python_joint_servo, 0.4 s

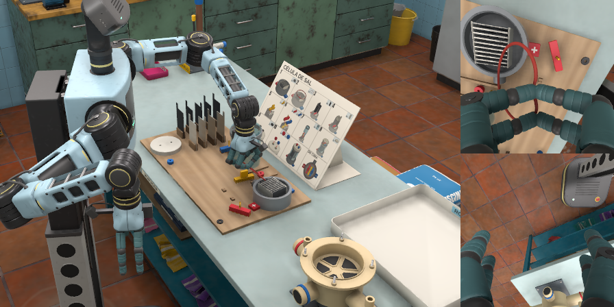R joints 109 147 -80 136 -87 115 79, 132 -490 318, 0 0 -100, 0 100 0, 112, tips 19 -66 131, 19 66 131, -19 66 131, -19 -66 131. L joints 90 24 -106 94 -91 74 -70, 456 59 156, -1 0 -100, -77 -64 0, 0, tips 19 3 109, 19 -6 109, -19 -5 109, -19 5 109. Torso joints 825. Base. Camera 248 -1570 1248, 8 84 -53, 100 -10 0
right.servo_j([1.901, 2.561, -1.404, 2.381, -1.510, 2.011, 1.382])
right.gripper.move(0.112)
right.move_thumb(0.019, -0.066, 0.131)
right.move_index(0.019, 0.066, 0.131)
right.move_middle(-0.019, 0.066, 0.131)
right.move_ring(-0.019, -0.066, 0.131)
left.servo_j([1.564, 0.422, -1.856, 1.643, -1.594, 1.289, -1.228])
left.gripper.move(0.000)
left.move_thumb(0.019, 0.003, 0.109)
left.move_index(0.019, -0.006, 0.109)
left.move_middle(-0.019, -0.005, 0.109)
left.move_ring(-0.019, 0.005, 0.109)
torso.move(0.825)
base.move(0.000, 0.000, 0.000)

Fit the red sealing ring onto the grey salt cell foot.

right.servo_j([1.902, 2.563, -1.403, 2.382, -1.510, 2.012, 1.380])
left.servo_j([1.538, 0.281, -1.803, 1.223, -1.519, 1.335, -1.669])
left.move_thumb(0.019, -0.012, 0.094)
left.move_index(0.019, 0.015, 0.087)
left.move_middle(-0.019, 0.016, 0.087)
left.move_ring(-0.019, -0.016, 0.087)
